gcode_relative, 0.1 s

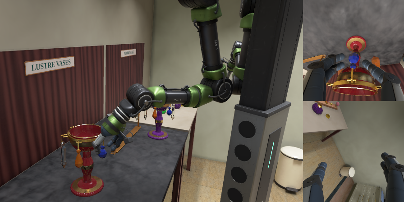R 346 -598 1173, 46 -74 -50, 0 -56 83, 126, tips 0 -75 146, 12 74 147, -12 74 147. L 224 490 987, 44 1 -90, -6 100 -2, 41, tips 0 30 145, 12 -29 147, -12 -28 146. Base. Camera -439 933 1395, 68 -68 -27, -69 -72 6

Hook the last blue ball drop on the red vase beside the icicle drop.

T1 G91 G1 X-0.1 Y-0.3 Z-0.1
T2 G91 G1 X-2.1 Y-0.6 Z12.0 A0.2 B1.9 C-1.1 S42.1
